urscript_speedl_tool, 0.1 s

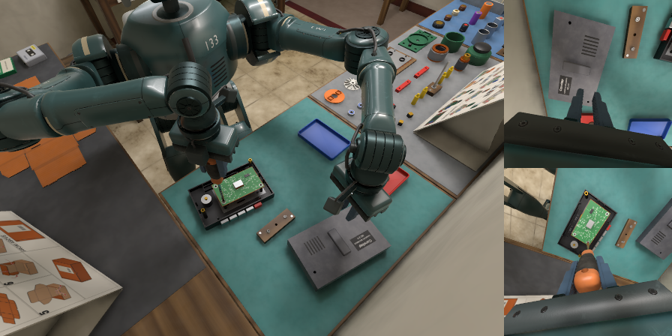R -104 475 325, 0 100 3, 95 1 -30, 32. L 178 566 266, 0 100 0, -45 0 89, 18. Base. Camera 676, -4 83 56, 100 5 0

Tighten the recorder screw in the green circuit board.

speedl(in_tool([0.000, -0.005, 0.000, -0.01, -0.03, 2.11]), a=5) # right
rq_move(254) # right
speedl(in_tool([0.000, 0.000, 0.000, 0.00, 0.00, 0.00]), a=5) # left
rq_move(213) # left
set_base([0.000, 0.000, 0.00])
